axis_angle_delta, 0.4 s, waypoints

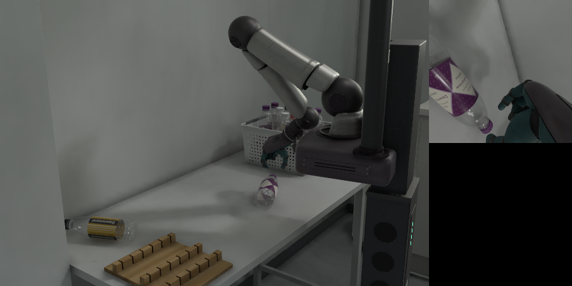R 332 -169 854, 11 -42 -90, 96 28 -1, 27, tips 15 18 125, 15 76 126, 6 43 74, -10 40 66, -21 39 60. Base. Camera -303 1418 1453, 46 -84 -29, -88 -48 -2

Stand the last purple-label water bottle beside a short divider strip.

position: -0.2 -0.5 -1.6; rotation: 0.90 -0.31 0.31 1.1; gripper: 2.7; thumb: 0.0 0.0 0.0; index: 0.0 0.0 0.0; middle: 0.0 0.0 0.0; ring: 0.0 0.1 -0.1; little: 0.0 0.0 0.0
base: 0.0 0.0 0.0
